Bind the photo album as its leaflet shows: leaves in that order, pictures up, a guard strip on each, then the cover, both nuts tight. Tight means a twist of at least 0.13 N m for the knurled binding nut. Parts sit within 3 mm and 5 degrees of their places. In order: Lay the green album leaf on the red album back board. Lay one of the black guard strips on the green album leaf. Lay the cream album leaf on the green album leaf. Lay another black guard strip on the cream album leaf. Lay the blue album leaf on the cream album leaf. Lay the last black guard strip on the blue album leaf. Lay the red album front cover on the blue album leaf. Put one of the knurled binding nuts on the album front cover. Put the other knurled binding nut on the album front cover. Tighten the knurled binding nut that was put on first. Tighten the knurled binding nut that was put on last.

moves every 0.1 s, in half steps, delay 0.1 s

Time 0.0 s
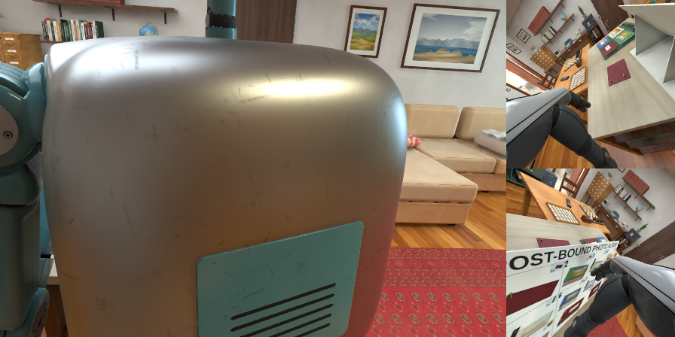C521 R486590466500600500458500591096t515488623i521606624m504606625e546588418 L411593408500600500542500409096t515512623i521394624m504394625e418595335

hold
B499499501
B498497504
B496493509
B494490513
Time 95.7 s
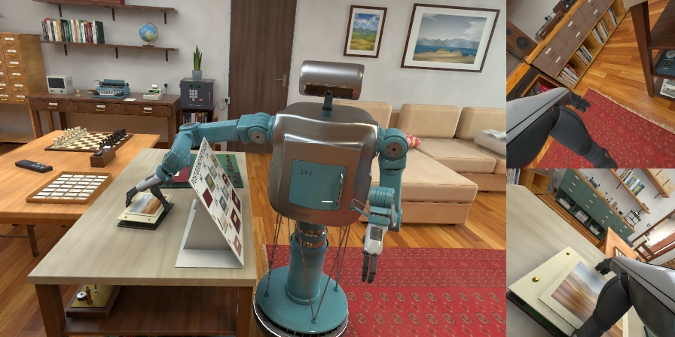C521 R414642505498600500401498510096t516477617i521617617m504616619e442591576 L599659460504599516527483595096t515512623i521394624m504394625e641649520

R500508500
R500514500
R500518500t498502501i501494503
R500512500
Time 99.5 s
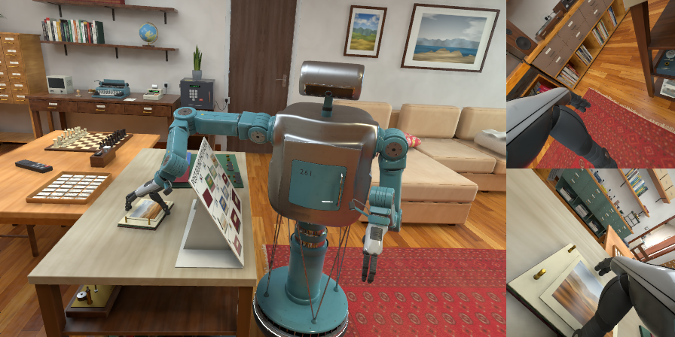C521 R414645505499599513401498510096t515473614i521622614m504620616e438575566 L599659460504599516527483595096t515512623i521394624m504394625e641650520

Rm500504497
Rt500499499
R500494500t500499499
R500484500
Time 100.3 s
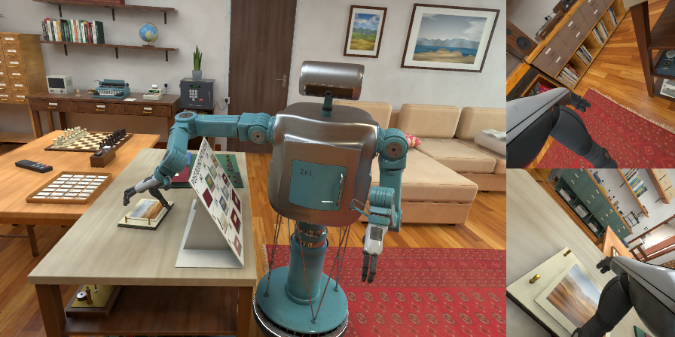C521 R414640505499599513401498510096t515467610i521626611m504626612e439580569 L599659460504599516527483595096t515512623i521394624m504394625e641650520

R499480501
hold
hold
hold
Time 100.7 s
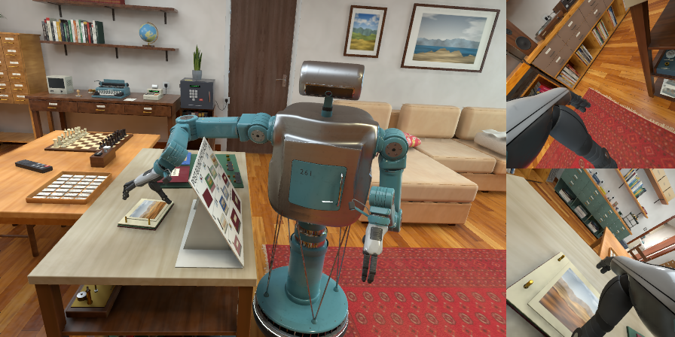C521 R414635505499599513401498510096t515467610i521626611m504626612e439583570 L600659460504599516527483595096t515512623i521394624m504394625e641650520

Rt500501501i500499501m500499500
Rt500505504i498495505m500485503
Rt503510508i496488510m500444497
Rt498517510i495485510m501430477
Rt500515509i496484508m502442459
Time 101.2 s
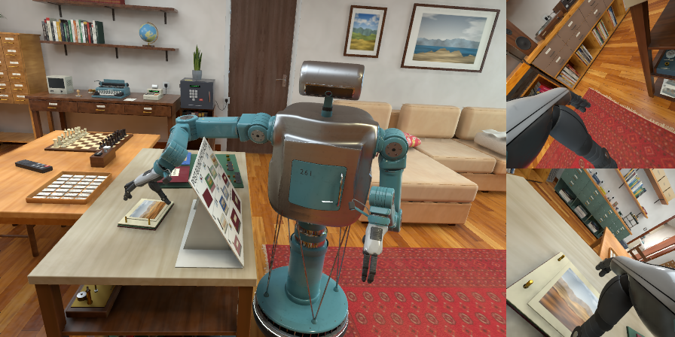C521 R414635505499599513401498510096t516472614i519621616m504602616e439582570 L599659460504599516527483595096t515512623i521394624m504394625e641650520

Rt502510505
Rt502504502
Rt499502501m501498495
Rm500499498
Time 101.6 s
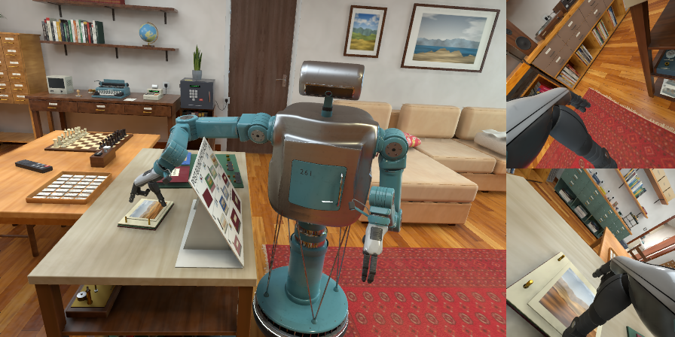C521 R414635505499599513401498510073t517487623i515606624m506544576e439582570 L600659460504599516527483595096t515512623i521394624m504394625e641650520

R493500501497498500500t499506502i500495502
R476498506496494498500t500511501i500490501
R462498524493488498500t500514501i500489501
R456500553492484500500t500511498i500488496
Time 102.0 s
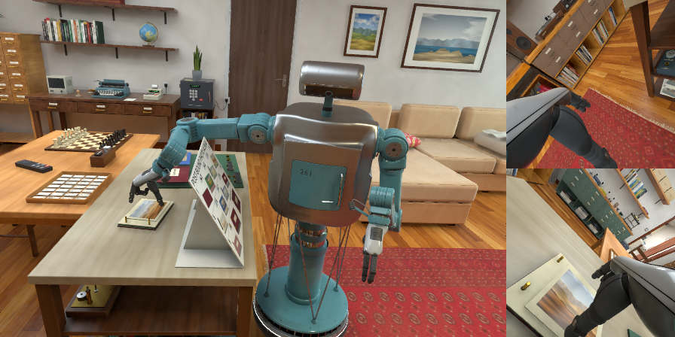C521 R412635506499599511400498508063t516493624i515600625m506543574e440586572 L600659460504599516527483595096t515512623i521394624m504394625e641650520

R465500583492484500500t500509493i500488489
R483498603494488500500t500511487i501487483e568570584
R501498610496490501500t500511485i501489487e575554583
R512498611497492500500t500511488i501490493e580544579
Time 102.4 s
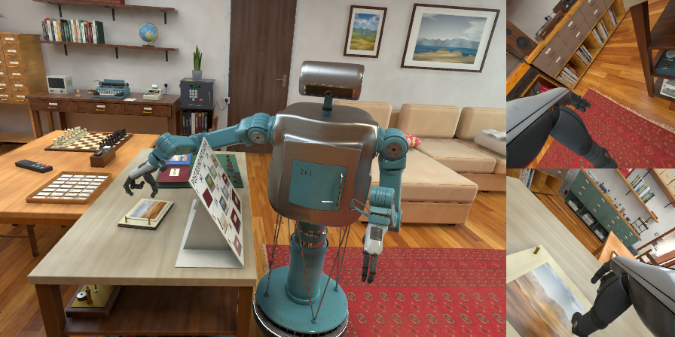C521 R405635521500600505400500497038t516509618i516581614m506543574e452605587 L599659460504599516527483595096t515512623i521394624m504394625e641649520

R518498608497494500500t500505494i500497498e583536570
R523498606497494500500i500496500e585526563
R526500606t500502500i500499500e586518559
R528500605499496499500t501505499i501495499m500500499
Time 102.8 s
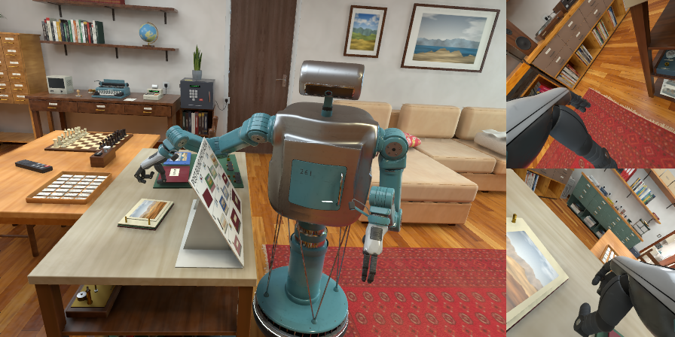C521 R408635544499600502400500492025t516518607i516573608m506543574e470613603 L599659460504599516527483595096t515512623i521394624m504394625e641649520

R529500603499496499500t500501500i500499500m501500500
R532500603499496499500t500501500i500498500
R532500601499496499500t500506499i501493498m500500498
R528500596500496500500t500501500i500501500m499500500
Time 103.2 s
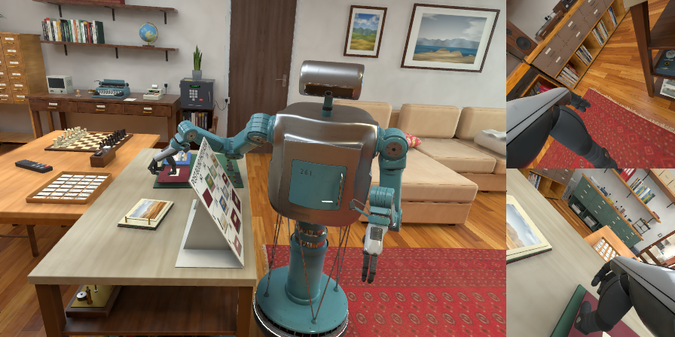C521 R415634569500600501401500489020t516521606i517570607m507543574e493615614 L600659460504599516527483595096t515512623i521394624m504394625e641649520

R523500582500498500500t501500500
R519500559
R511500536499500499500m500500501
hold
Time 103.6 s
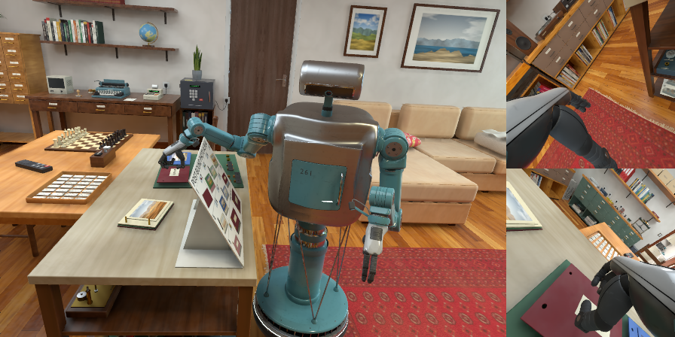C521 R419634583500600500401500487019t517523606i517571607m506543574e503615617 L600659460504599516527483595096t515512623i521394624m504394625e641649520

R501500504
hold
hold
B500501500
B497506500
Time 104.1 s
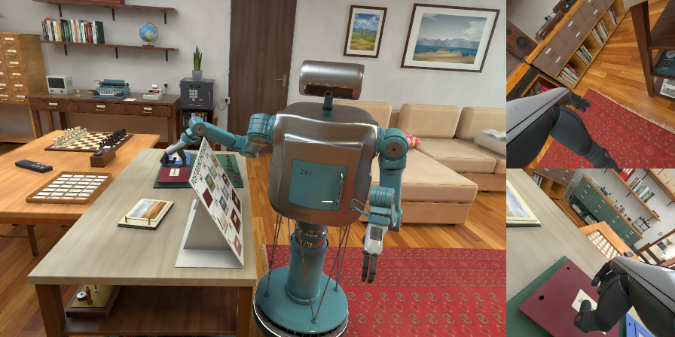C521 R420634585500600500401500487020t517523606i517571607m506543574e504614618 L600659460504599516527483595096t515512623i521394624m504394625e641649520

B493516500
B489528500
B486538499
B482546499
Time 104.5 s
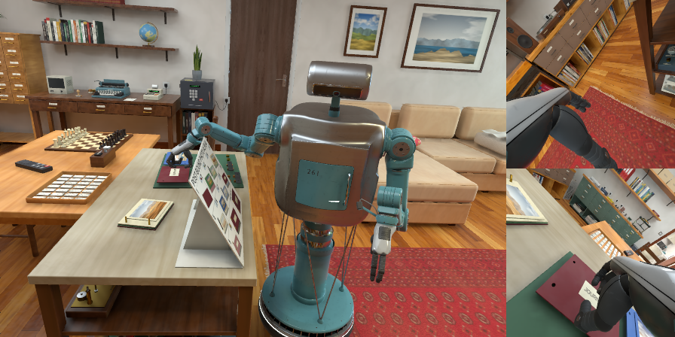C521 R429634586500600500401500487020t517523606i517571607m506543574e511614618 L609659461505599516527483595096t515512623i521394624m504394625e648649521

B479553499
B478557500
B477559500
B477558499
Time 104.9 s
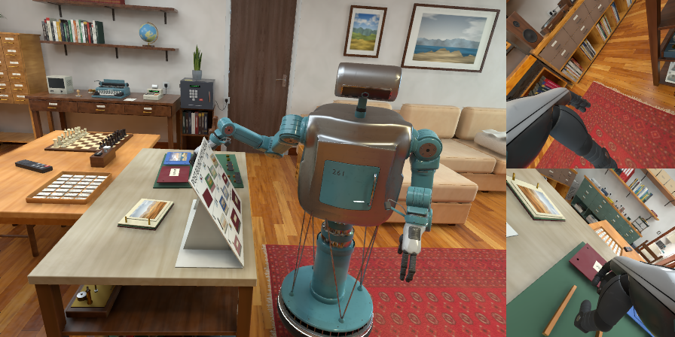C521 R459634589500600500401500487020t517523606i517571607m506543574e543614622 L638659464504599516527483595096t515512623i521394624m504394625e680649524

B479555499
B481551499
B483544500
B486535500
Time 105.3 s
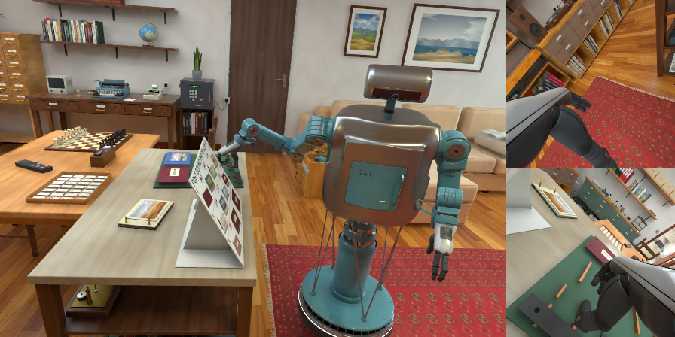C521 R483634592500600500401500488020t517523606i517571607m506543574e567614624 L662659466504599516527483595096t515512623i521394624m504394625e704649526

B490525500
B494515499
hold
hold
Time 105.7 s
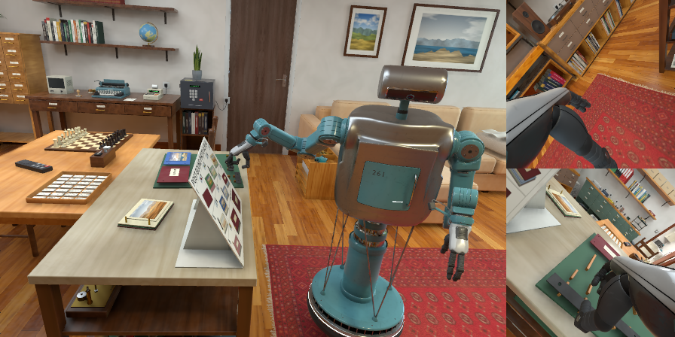C521 R492634593500600500401500488020t517523606i517571607m506543574e575614625 L670659467504599516528483595096t515512623i521394624m504394625e712649527

hold
hold
hold
hold
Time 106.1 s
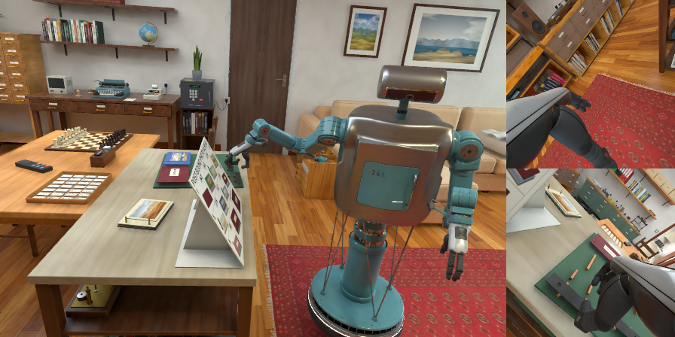C521 R491634593500600500401500488020t517523606i517571607m506543574e575614625 L670659467504599516528483595096t515512623i521394624m504394625e712649526

R502514496
R503528492500502500500
R503536489
R503540489
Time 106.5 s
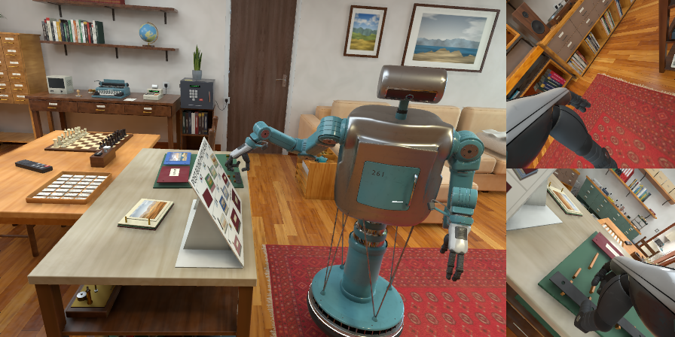C521 R491638592500600500401500489020t517523606i517571607m506543574e576616624 L670659467504599516528483595096t515512623i521394624m504394625e712649526

R502536493
R500528497
R501516499
hold
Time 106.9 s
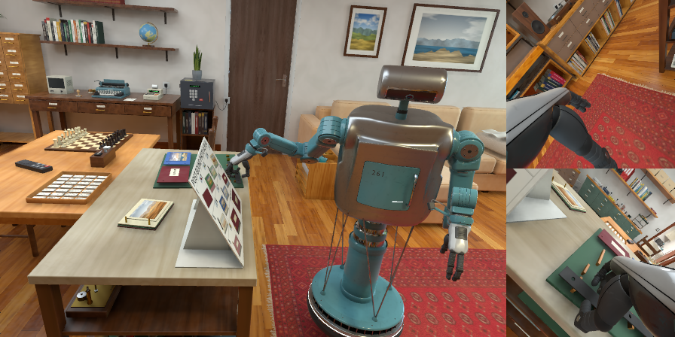C521 R492645590500600500401500489020t517523606i517571607m506543574e578619622 L670659467504599516528483595096t515512623i521394624m504394625e712649526

R500500500
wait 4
R497500500
hold
R497500500
hold
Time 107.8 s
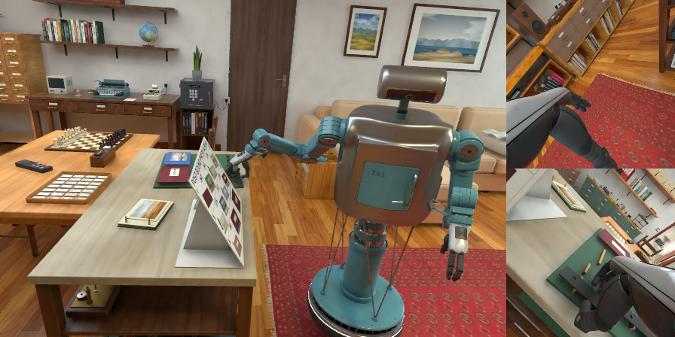C521 R491645590500600500401500489020t517523606i517571607m506543574e578619622 L670659467504599516528483595096t515512623i521394624m504394625e712649526

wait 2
Rt500505500i500495500
hold
Ri500495500
Rt500502500i500495500
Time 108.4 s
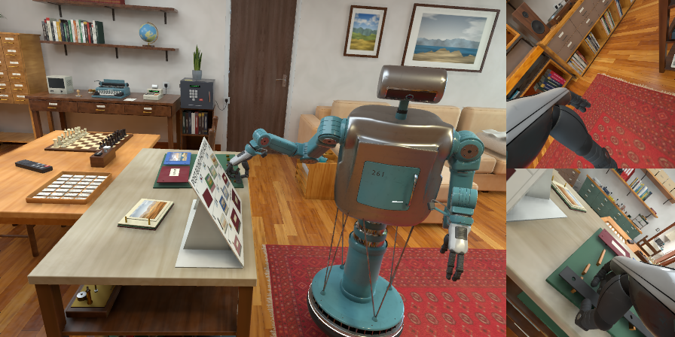C521 R491645590500600500401500489015t517526606i517568608m506543574e578619622 L670659467504599516528483595096t515512623i521394624m504394625e712649526

Ri500495500
Rt500502500i500495500
Rt500499500i500499500
Rt500501499i500498498m500500498
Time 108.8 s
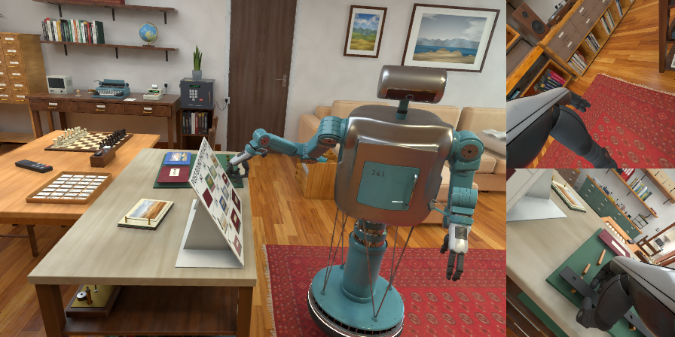C521 R491645590500600500401500489010t517528607i518563608m506543574e578619622 L670659467504599516528483595096t515512623i521394624m504394625e712649526

Rt500502499m500500497
Rt501504499i501496499m500500497
Rm500500497
Rm500500497
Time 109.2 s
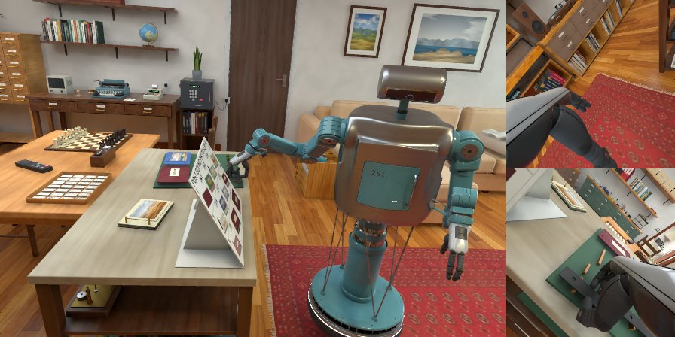C521 R491645590500600500401500489010t517529606i518563608m506543571e578619622 L670659467504599516528483595096t515512623i521394624m504394625e712649526

Rm500500497
Rt500502499m501500497
R500500500
R500498500i500496498m500500497
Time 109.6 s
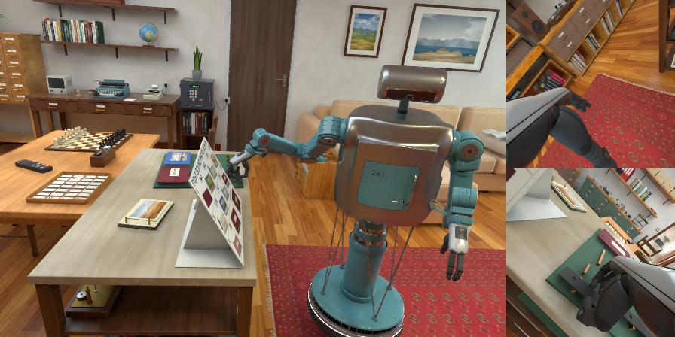C521 R491645591500600500401500489009t518529607i518563608m506543568e578619622 L670659467504599516528483595096t515512623i521394624m504394625e712649526

R500494500
R500488500
R500482500m500501499
R500476500
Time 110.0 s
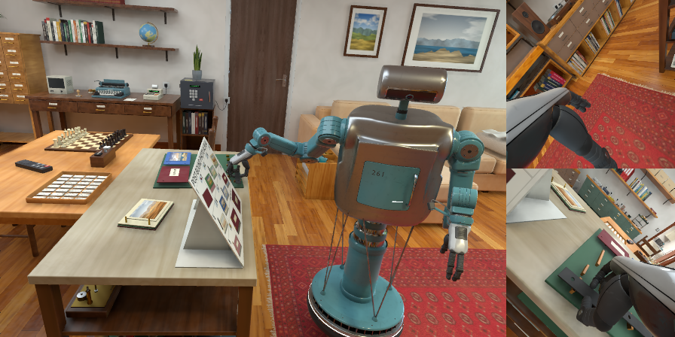C521 R491644591500600500401500489009t518529607i518563608m506543565e578619622 L670659467504599516528483595096t515512623i521394624m504394625e712649526

R500470500
R500466500
R500470500
R500478500
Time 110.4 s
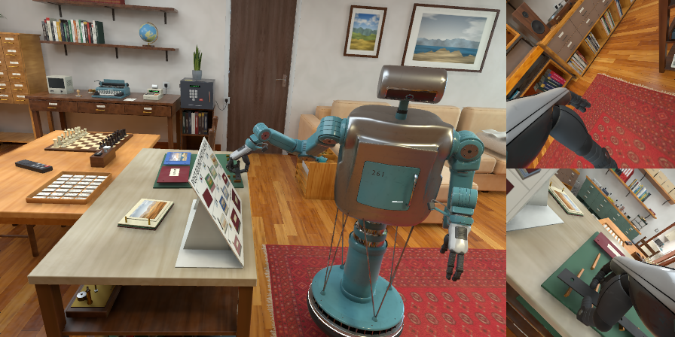C521 R491638591500600500401500489009t518530607i518562607m506544564e576616624 L670659467504599516528483595096t515512623i521394624m504394625e712649526

R500488500t500503498i501496499
hold
hold
hold
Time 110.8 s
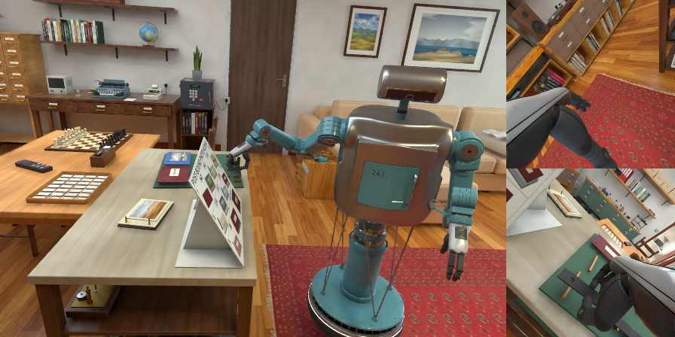C521 R491635591500600500401500489008t518530606i518562608m506544564e574615624 L670659467504599516528483595096t515512623i521394624m504394625e712649526

B501497500
B504489500
B508478500
B513467501
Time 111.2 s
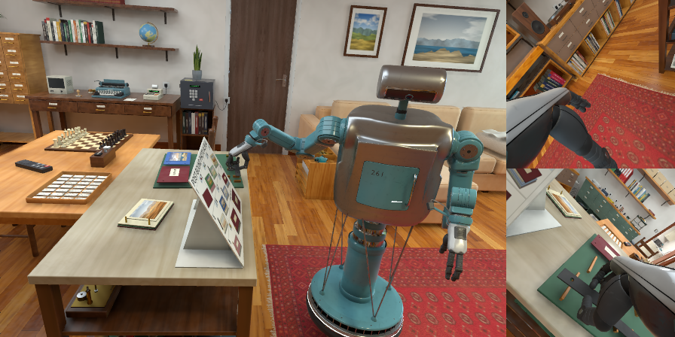C521 R490634590500600500401500489008t518530606i518562608m506544564e572615624 L668659467504599516528483595096t515512623i521394624m504394625e710649526

B517458501
B519451501
B521446501
B522442501
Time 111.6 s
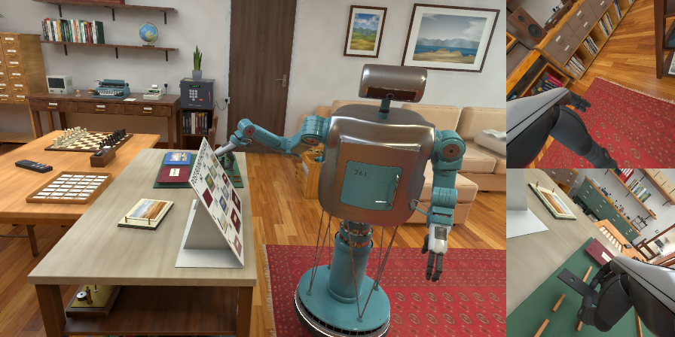C521 R471634588500600500401500488008t518530606i518562608m506544564e553615622 L649659465504599516527483595096t515512623i521394624m504394625e691649525

B523441501
B522442502
B521446502
B518452501
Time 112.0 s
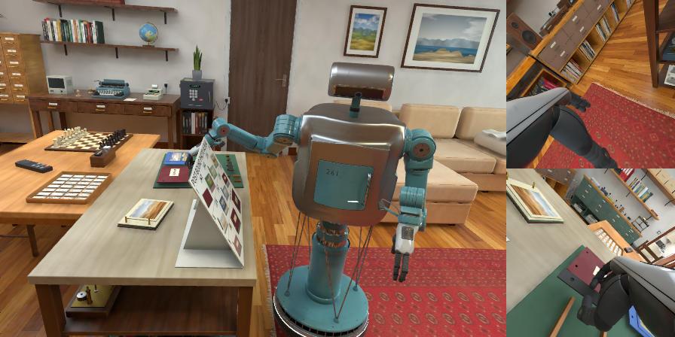C521 R442635585500600500401500488008t518530606i518562608m506544564e525615620 L622659462504599516527483595096t515512623i521394624m504394625e663649523

B515460500
B512469500
B509479501
B504490501
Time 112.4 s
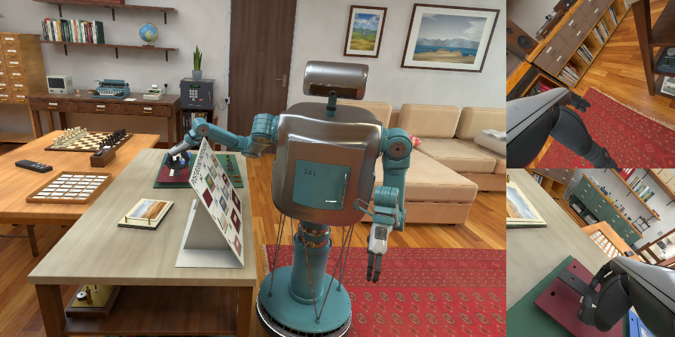C521 R423635583501600500401501488008t518530606i518562608m506544564e506615618 L602659461505599516527483595096t515512623i521394624m504394625e644649521

hold
hold
hold
hold
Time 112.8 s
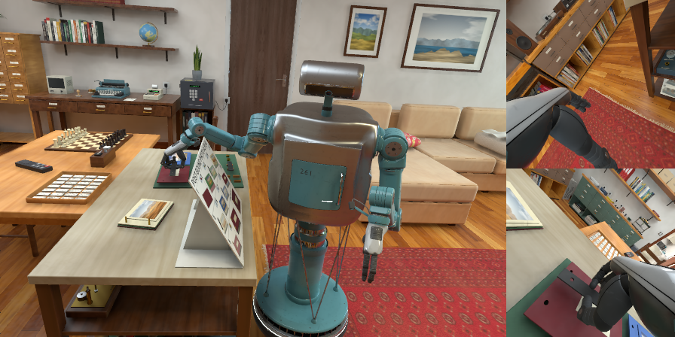C521 R420634583500600500401500488008t518530606i518562608m506544564e503615617 L600659460504599516527483595096t515512623i521394624m504394625e641649521

hold
hold
R495500486500494500500
R491502470499486499500
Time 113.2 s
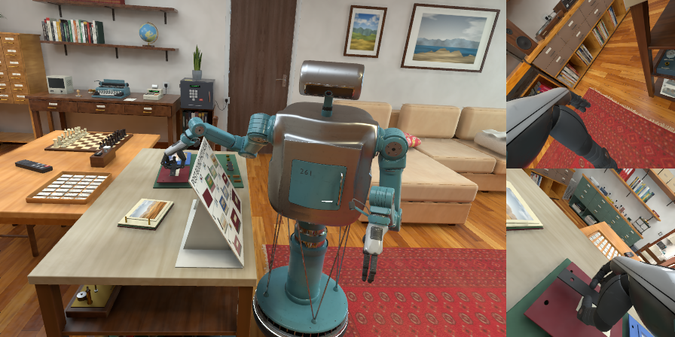C521 R420635582500600500401500486008t518530606i518562608m506544564e502615617 L600659460504599516527483595096t515512623i521394624m504394625e641649521

R487504447499476499500
R482504430497470497500
R478504420497464497500
R477504415497462497500
